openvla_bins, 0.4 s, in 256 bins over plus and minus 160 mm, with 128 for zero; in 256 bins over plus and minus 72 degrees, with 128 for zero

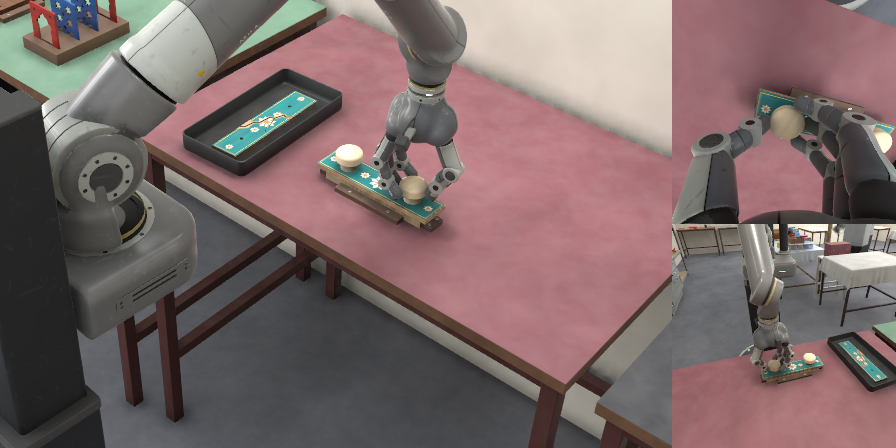R 134 -68 1868, -4 77 63, -88 -32 34, 42, tips 0 -29 175, 30 21 176, 0 36 179, -30 21 176. Base. Camera 1988, 3 -78 -63

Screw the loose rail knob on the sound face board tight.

128 129 127 125 196 183 46 128 121 130 128 132 129 128 131 128 128 132 129 128 128 128
